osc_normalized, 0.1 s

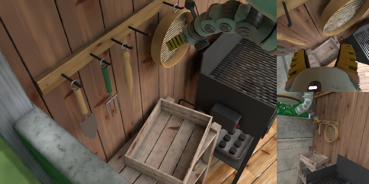R 302 312 670, 54 34 -77, 48 -88 -5, 73. Camera -413 484 1226, 67 -1 -74, -8 -99 -6

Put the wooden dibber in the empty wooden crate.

[-0.040, 0.053, 0.003, 0.058, -0.077, 0.063, -0.60]
